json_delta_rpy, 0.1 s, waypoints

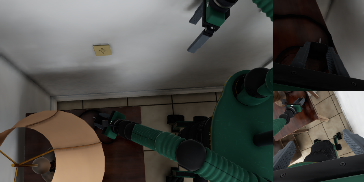R 332 -304 517, 31 23 -92, -9 -96 -27, 110. L 671 -79 41, 61 -25 -75, -38 -93 1, 39. Camera 500 114 1406, 1 -24 -97, -100 -5 1

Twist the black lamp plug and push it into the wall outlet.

{"right": {"position": {"x": 0.0, "y": 0.2, "z": 0.0}, "rotation": {"roll": -0.1, "pitch": -0.1, "yaw": 0.0}}, "left": {"position": {"x": -0.8, "y": -1.6, "z": 17.3}, "rotation": {"roll": 0.1, "pitch": -0.3, "yaw": -0.3}, "grip": 0.27}}
